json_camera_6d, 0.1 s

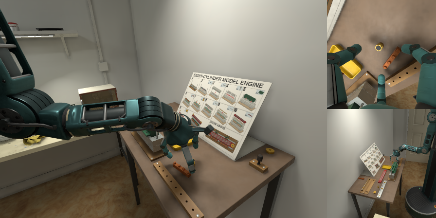R 75 161 513, 26 82 51, -71 52 -47, 96, tips 0 -56 153, 49 28 152, -49 28 153. Base. Camera 395, -7 -93 -37
{"arm": {"position": [0.075, 0.161, 0.513], "rotation": [0.653, 0.237, -0.720, -0.710, 0.523, -0.472], "gripper": 0.096, "thumb": [0.000, -0.056, 0.153], "index": [0.049, 0.028, 0.152], "middle": [-0.049, 0.028, 0.153]}, "base": [0.000, 0.000, 0.000]}

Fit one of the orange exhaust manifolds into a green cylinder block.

{"arm": {"position": [0.075, 0.164, 0.514], "rotation": [0.653, 0.236, -0.720, -0.710, 0.523, -0.472], "gripper": 0.096, "thumb": [0.000, -0.056, 0.153], "index": [0.049, 0.028, 0.152], "middle": [-0.049, 0.028, 0.153]}, "base": [0.000, 0.000, 0.000]}
